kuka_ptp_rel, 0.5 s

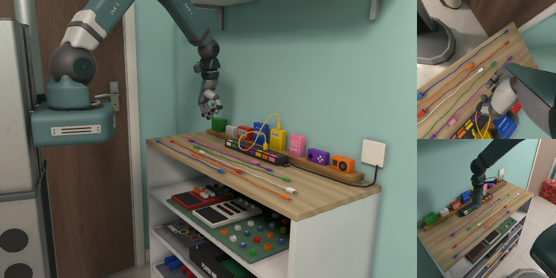R joints -26 32 103 40 -87, 517 187 146, 31 -52 -80, -26 76 -60, 10, tips 17 29 106, 18 65 108, 7 43 74. Torso joints 712. Base. Camera 89 -1000 376, 31 92 -24, 95 -32 1

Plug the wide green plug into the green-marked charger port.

PTP_REL {A1 -3.75, A2 4.33, A3 -6.63, A4 10.84, A5 -14.27}
GRIP(10.0)
